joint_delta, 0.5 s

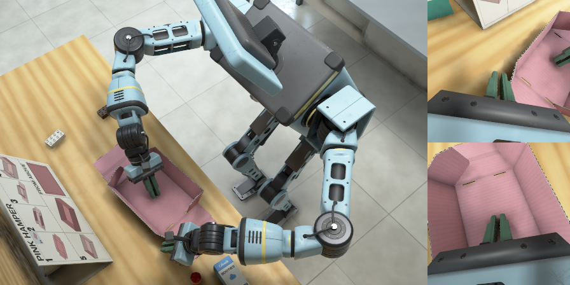R joints 130 27 -108 90 -67 41 -40, 576 -8 819, 10 59 -80, 99 -1 11, 7. L joints 125 46 -99 91 -81 41 -12, 655 170 843, 41 -53 -74, -79 -61 -1, 7. Torso joints 302. Base. Camera 828 610 2146, -33 -41 -85, -78 62 0

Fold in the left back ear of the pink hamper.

R494495495495496497499501 L540498464629380485693501 T501 B500500500
